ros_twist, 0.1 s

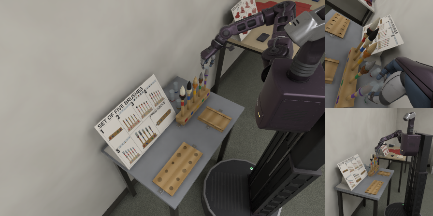R 320 -396 244, -1 0 -100, 85 53 0, 19, tips 13 17 105, 13 60 105, 5 37 62, -8 34 55, -18 33 50. Base. Camera 347 572 1058, 16 -61 -77, -98 -17 -7

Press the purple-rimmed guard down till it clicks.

twist: {linear: {x: -0.001, y: 0.002, z: -0.014}, angular: {x: 0.00, y: 0.00, z: 0.00}}
gripper: {position: 0.013}
thumb: {thumb_x: 0.001, thumb_y: 0.069, thumb_z: 0.000}
index: {index_x: 0.005, index_y: -0.047, index_z: 0.000}
middle: {middle_x: 0.000, middle_y: 0.000, middle_z: 0.000}
ring: {ring_x: 0.000, ring_y: 0.000, ring_z: 0.000}
little: {little_x: 0.000, little_y: 0.000, little_z: 0.000}
cmd_vel: {linear: {x: 0.000, y: 0.000}, angular: {z: 0.00}}
